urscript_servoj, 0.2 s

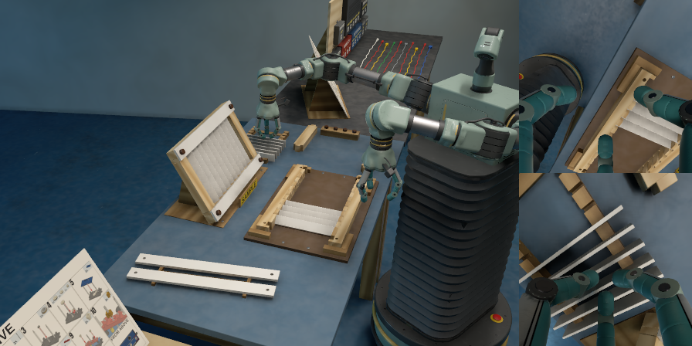R joints 117 78 -119 74 -127 113 84, 403 -646 902, -7 -9 -99, 58 81 -11, 18, tips 0 -17 146, 15 9 146, -14 9 146. L joints 107 9 -90 60 -120 124 6, 586 42 1031, 0 0 -100, 100 -4 0, 68, tips 0 42 147, 37 -21 146, -36 -21 146. Torso joints 282. Base. Camera 1714 896 1886, -55 -67 -50, -77 64 0
servoj([2.0394, 1.3540, -2.0706, 1.2933, -2.2126, 1.9698, 1.4620]) # right
rq_move(223) # right
set_thumb([0.000, -0.017, 0.146]) # right
set_index([0.015, 0.009, 0.146]) # right
set_middle([-0.014, 0.009, 0.146]) # right
servoj([1.8658, 0.1516, -1.5733, 1.0413, -2.0999, 2.1709, 0.1134]) # left
rq_move(132) # left
set_thumb([0.000, 0.042, 0.147]) # left
set_index([0.037, -0.021, 0.146]) # left
set_middle([-0.036, -0.021, 0.146]) # left
set_torso([0.282])
set_base([0.000, 0.000, 0.0000])

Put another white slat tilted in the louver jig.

servoj([2.0048, 1.3717, -2.0393, 1.1355, -2.1580, 1.9446, 1.5239]) # right
set_index([0.014, 0.009, 0.147]) # right
set_thumb([0.000, 0.041, 0.147]) # left
set_base([0.000, 0.000, 0.0006])
